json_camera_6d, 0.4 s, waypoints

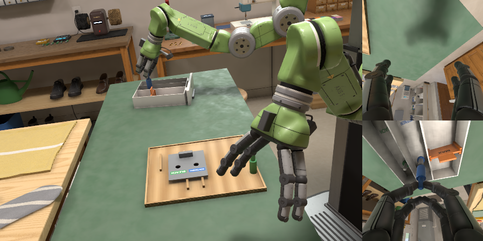R -154 -197 1359, -34 74 58, -34 48 -81, 6, tips 18 -14 146, 18 8 146, -18 4 146, -18 -6 146. L 130 117 566, -30 93 19, 53 33 -78, 126, tips 18 74 147, 18 -74 147, -18 -75 147, -18 74 147. Base. Camera 551, -13 -88 -46
{"right": {"position": [-0.154, -0.197, 1.359], "rotation": [0.878, 0.471, -0.087, -0.339, 0.481, -0.809], "gripper": 0.006, "thumb": [0.018, -0.014, 0.146], "index": [0.018, 0.008, 0.146], "middle": [-0.018, 0.004, 0.146], "ring": [-0.018, -0.006, 0.146]}, "left": {"position": [0.130, 0.117, 0.566], "rotation": [0.790, 0.137, 0.597, 0.532, 0.330, -0.780], "gripper": 0.126, "thumb": [0.018, 0.074, 0.147], "index": [0.018, -0.074, 0.147], "middle": [-0.018, -0.075, 0.147], "ring": [-0.018, 0.074, 0.147]}, "base": [0.000, 0.000, 0.000]}

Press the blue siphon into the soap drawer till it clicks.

{"right": {"position": [-0.152, -0.188, 1.364], "rotation": [0.877, 0.472, -0.088, -0.339, 0.481, -0.808], "gripper": 0.000, "thumb": [0.018, 0.006, 0.136], "index": [0.018, -0.019, 0.130], "middle": [-0.018, -0.024, 0.127], "ring": [-0.018, 0.020, 0.129]}, "left": {"position": [0.130, 0.117, 0.566], "rotation": [0.790, 0.137, 0.597, 0.532, 0.330, -0.780], "gripper": 0.126, "thumb": [0.018, 0.074, 0.147], "index": [0.018, -0.074, 0.147], "middle": [-0.018, -0.074, 0.147], "ring": [-0.018, 0.074, 0.147]}, "base": [0.000, 0.000, 0.000]}
